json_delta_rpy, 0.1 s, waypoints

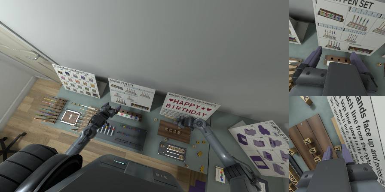R 346 -261 57, 5 25 -97, 98 -22 0, 33. L 312 300 229, 67 0 -74, 0 -100 0, 94. Base. Camera 210 14 1004, 30 8 -95, 26 -97 0

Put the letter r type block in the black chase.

{"right": {"position": {"x": 0.0, "y": 0.0, "z": -10.0}, "rotation": {"roll": 0.0, "pitch": -0.1, "yaw": 0.0}}, "left": {"position": {"x": -0.8, "y": -0.9, "z": -0.3}, "rotation": {"roll": 0.1, "pitch": 0.9, "yaw": 0.2}}, "base": {"forward": -0.2, "left": 0.1, "turn_left": 0.0}}
